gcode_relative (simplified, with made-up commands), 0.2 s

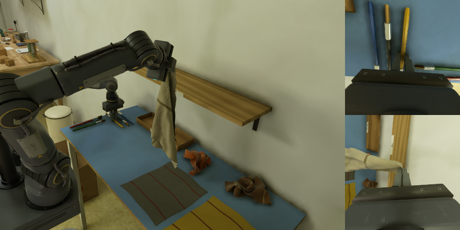R 469 -303 516, 80 38 -47, 42 20 88, 2. L 563 290 13, 0 0 -100, -100 0 0, 11. Base. Camera -74 -911 784, 60 64 -48, 75 -66 6

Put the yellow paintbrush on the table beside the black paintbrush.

T1 G91 G1 X0.0 Y0.0 Z0.0 A0.0 B0.0 C0.0 S0.0
T2 G91 G1 X-0.6 Y-0.5 Z0.0 A0.0 B0.0 C0.0 S25.5
